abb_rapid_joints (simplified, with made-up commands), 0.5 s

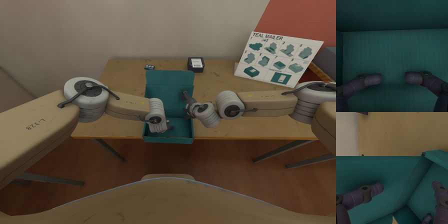R joints 72 25 -102 107 -28 -60 -59, 483 -78 141, 73 25 -64, -62 -17 -77, 83, tips 0 -21 129, 0 79 144. L joints 74 -9 -121 70 -53 -28 -102, 414 31 -2, 38 -3 -93, -4 -100 2, 34, tips 0 27 126, 0 -23 125. Torso joints 555. Base. Head 0 55. Camera 88 -2 634, 57 0 -82, 0 -100 0
T_ROB_R: MoveAbsJ [72.0,24.8,-102.3,106.5,-28.4,-60.0,-59.5], v10, fine, tool0;
T_ROB_R: g_MoveTo 83.5;
T_ROB_R: Set_thumb [0.0,-21.0,129.0];
T_ROB_R: Set_index [0.0,79.1,144.4];
T_ROB_L: MoveAbsJ [74.1,-8.9,-121.2,70.5,-52.6,-28.2,-101.8], v10, fine, tool0;
T_ROB_L: g_MoveTo 33.9;
T_ROB_L: Set_thumb [0.0,27.4,125.6];
T_ROB_L: Set_index [0.0,-23.1,125.4];
Set_torso [555.1];
Set_base [0.0,0.0,0.0];
Set_head [0.0,55.1];

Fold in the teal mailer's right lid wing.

T_ROB_R: MoveAbsJ [72.8,23.1,-103.7,102.3,-25.4,-58.3,-62.1], v40, fine, tool0;
T_ROB_R: g_MoveTo 85.1;
T_ROB_R: Set_thumb [0.0,-22.5,129.9];
T_ROB_R: Set_index [0.0,79.2,144.4];
T_ROB_L: MoveAbsJ [72.7,-9.6,-122.4,68.4,-51.9,-28.0,-102.8], v20, fine, tool0;
T_ROB_L: g_MoveTo 42.2;
T_ROB_L: Set_thumb [0.0,30.1,130.0];
T_ROB_L: Set_index [0.0,-29.1,130.0];
Set_base [0.0,-0.1,0.0];
